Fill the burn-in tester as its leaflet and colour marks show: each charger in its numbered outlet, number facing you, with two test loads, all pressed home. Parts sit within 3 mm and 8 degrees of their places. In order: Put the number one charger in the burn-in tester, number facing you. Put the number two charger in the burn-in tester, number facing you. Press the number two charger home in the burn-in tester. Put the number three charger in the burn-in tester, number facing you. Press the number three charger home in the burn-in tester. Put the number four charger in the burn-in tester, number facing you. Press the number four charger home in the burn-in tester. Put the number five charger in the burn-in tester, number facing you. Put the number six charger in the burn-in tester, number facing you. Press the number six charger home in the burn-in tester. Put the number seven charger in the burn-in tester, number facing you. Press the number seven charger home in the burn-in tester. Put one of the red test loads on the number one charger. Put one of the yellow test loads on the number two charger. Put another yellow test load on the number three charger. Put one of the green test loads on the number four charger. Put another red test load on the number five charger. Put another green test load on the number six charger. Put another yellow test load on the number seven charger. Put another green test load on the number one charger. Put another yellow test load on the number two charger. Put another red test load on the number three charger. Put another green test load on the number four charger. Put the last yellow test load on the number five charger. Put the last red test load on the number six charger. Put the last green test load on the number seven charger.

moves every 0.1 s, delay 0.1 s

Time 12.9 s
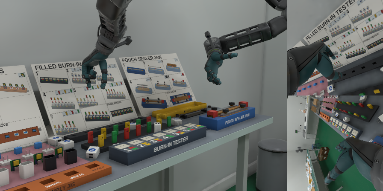C511 R577536579543498410434568468096t515488623i521606624m504606625r487607622e656487621 L458553569499599486575491435035t515488624i515419625m506457574r490460567e486473474

L508510489487516498500
L508511489488516497500
L508511488488516497500
L508511487489516496500
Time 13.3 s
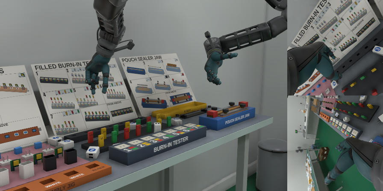C511 R577536579543498410434568468096t515488623i521606624m504606625r487607622e656487621 L461558564498595469558476422035t515488624i515419625m506457574r490460567e484472475

L508511487490517495500
L508510488490517495500
L508510488491517495500
L508511488492517494500
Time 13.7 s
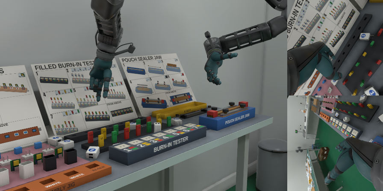C511 R577536579543498410434568468096t515488623i521606624m504606625r487607622e656487621 L464561559496591459538463415035t515488624i515419625m506457574r490460567e482471476

L508511486493518493500
L508511487494518493500
L508511486495518493500
L508511487496518492500
